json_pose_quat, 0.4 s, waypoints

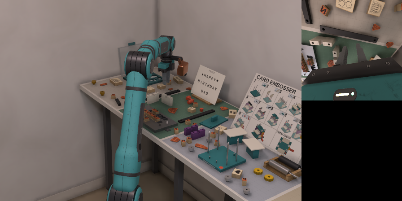R 802 261 892, -1 -1 -100, 100 7 -1, 27. Camera -1311 -1061 1904, 75 51 -41, 56 -83 0
{"arm": {"position": [0.802, 0.261, 0.892], "rotation": [0.001, 0.684, 0.730, -0.005], "gripper": 0.027}}

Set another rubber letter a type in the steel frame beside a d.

{"arm": {"position": [0.969, 0.339, 0.872], "rotation": [0.000, 0.605, 0.796, 0.001]}}
